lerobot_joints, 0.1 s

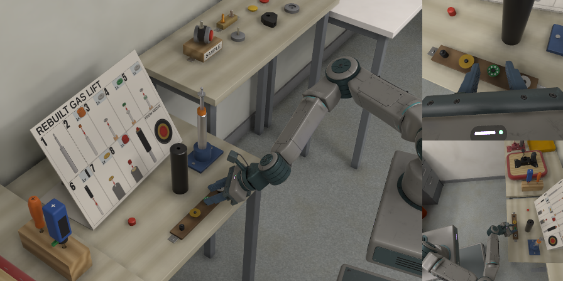R joints 44 94 67 119 19 -62 90, 628 107 50, 77 14 -63, 19 -98 2, 44. Torso joints 519. Camera 167 1239 1355, 28 -69 -67, -93 -38 0
{"j1.pos": 44.3, "j2.pos": 94.3, "j3.pos": 66.8, "j4.pos": 119.3, "j5.pos": 19.3, "j6.pos": -62.3, "j7.pos": 90.1, "grip.pos": 40, "t1.pos": 519.5}

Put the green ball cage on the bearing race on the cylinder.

{"j1.pos": 43.8, "j2.pos": 95.4, "j3.pos": 66.0, "j4.pos": 117.6, "j5.pos": 18.1, "j6.pos": -61.4, "j7.pos": 90.2, "grip.pos": 40, "t1.pos": 519.5}
